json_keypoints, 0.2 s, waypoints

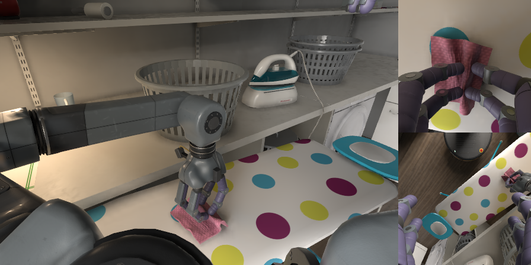R 450 -52 465, 0 0 -100, 0 100 0, 151, tips 22 -87 176, 22 87 176, -22 87 176, -22 -87 176. L 471 271 -12, 0 0 -100, 81 -59 0, 10, tips 22 19 170, 22 -10 168, -22 -11 168, -22 10 168. Camera 15 187 464, 86 17 -47, 19 -98 -1
{"right": {"points": [449.6, -52.4, 584.7, 449.6, -138.0, 464.7, 449.6, 33.3, 464.7], "thumb": [22.1, -87.4, 176.0], "index": [22.1, 87.2, 176.1], "middle": [-22.1, 87.2, 176.1], "ring": [-22.1, -87.2, 176.1]}, "left": {"points": [470.9, 270.9, 107.6, 483.0, 262.1, -12.4, 458.6, 279.9, -12.4], "thumb": [22.1, 19.5, 170.3], "index": [22.1, -9.9, 167.8], "middle": [-22.1, -11.3, 168.0], "ring": [-22.1, 10.4, 167.9]}}

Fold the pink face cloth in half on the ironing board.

{"right": {"points": [449.3, -52.7, 584.8, 449.3, -138.3, 464.7, 449.3, 33.0, 464.8]}, "left": {"points": [470.8, 270.2, 119.8, 485.4, 259.6, -0.2, 456.2, 281.0, -0.2], "thumb": [22.1, 23.3, 174.6], "index": [22.1, -20.6, 174.2], "middle": [-22.1, -21.6, 174.4], "ring": [-22.1, 21.2, 174.3]}}
